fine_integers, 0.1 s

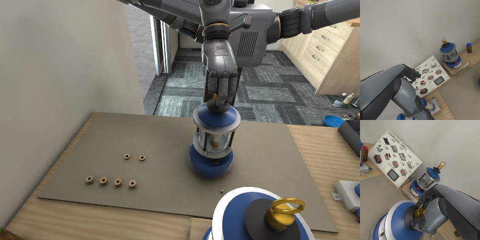R 547 -103 297, 0 0 -100, 99 14 0, 29, tips 17 24 123, 26 70 125, 6 70 125, -13 40 66. L 541 200 500, -1 0 -100, -100 0 1, 96, tips 17 13 122, 29 -106 123, 6 -107 125, -18 -107 121. Base. Camera 952 -176 562, -75 -7 -66, -8 100 -2
54704,-10318,29705,20549,23720,-4,2946,1692,2376,12333,2560,6984,12465,560,6960,12451,-1314,4046,6589,54074,19974,50024,22177,-22197,-89,9600,1687,1264,12196,2906,-10598,12349,560,-10689,12459,-1799,-10703,12099,0,0,0

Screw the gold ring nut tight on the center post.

54709,-10413,29890,20547,23719,0,2589,1692,2676,12333,2560,6684,12465,560,6660,12451,-1332,4064,6604,54082,19978,50012,22179,-22197,-92,9600,1685,1263,12196,2906,-10597,12349,560,-10689,12459,-1799,-10703,12099,-1,0,-1
